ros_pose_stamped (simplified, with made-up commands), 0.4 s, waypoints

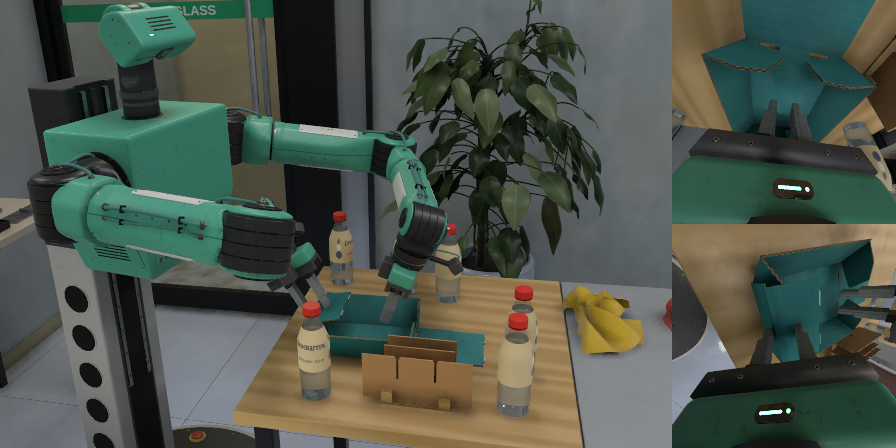R 397 40 855, 50 9 -86, 84 17 51, 32. L 538 71 846, -33 -7 -94, 19 -98 0, 20. Base. Camera 949 -1062 1493, -39 85 -35, 92 40 -4
right_pose: {position: {x: 0.3966, y: 0.0403, z: 0.8545}, orientation: {x: 0.611, y: 0.747, z: 0.201, w: 0.170}}
right_gripper: {position: 0.0318}
left_pose: {position: {x: 0.5381, y: 0.0713, z: 0.8457}, orientation: {x: 0.981, y: 0.092, z: -0.171, w: 0.018}}
left_gripper: {position: 0.0200}
base: {forward: 0.0000, left: 0.0000, turn_left: 0.000}

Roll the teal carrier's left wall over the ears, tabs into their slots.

right_pose: {position: {x: 0.3967, y: 0.0399, z: 0.8516}, orientation: {x: 0.611, y: 0.748, z: 0.197, w: 0.169}}
right_gripper: {position: 0.0306}
left_pose: {position: {x: 0.5714, y: 0.0776, z: 0.8765}, orientation: {x: 0.994, y: 0.093, z: -0.064, w: 0.008}}
left_gripper: {position: 0.0750}
base: {forward: -0.0001, left: 0.0001, turn_left: 0.000}
